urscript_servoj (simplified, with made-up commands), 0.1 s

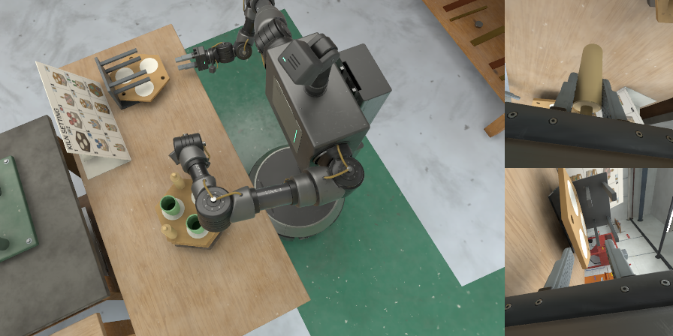R joints -35 64 -30 104 64 3 146, 381 -551 77, 99 -11 0, 0 0 100, 47. L joints 97 -1 -104 96 -54 -6 118, 492 -114 160, 15 -39 -91, 93 37 0, 33. Torso joints 751. Base. Camera 420 487 1495, -11 -31 -94, -93 37 -2
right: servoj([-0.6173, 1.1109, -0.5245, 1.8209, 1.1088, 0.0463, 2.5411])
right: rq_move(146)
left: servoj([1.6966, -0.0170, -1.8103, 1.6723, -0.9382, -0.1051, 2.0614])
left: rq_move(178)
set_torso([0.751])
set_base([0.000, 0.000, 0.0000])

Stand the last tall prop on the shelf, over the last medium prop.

right: servoj([-0.6196, 1.1133, -0.5239, 1.8247, 1.1107, 0.0444, 2.5395])
left: servoj([1.8018, 0.0154, -1.7478, 1.6999, -0.9772, 0.0194, 2.0353])
left: rq_move(200)
set_base([0.000, 0.000, -0.0004])
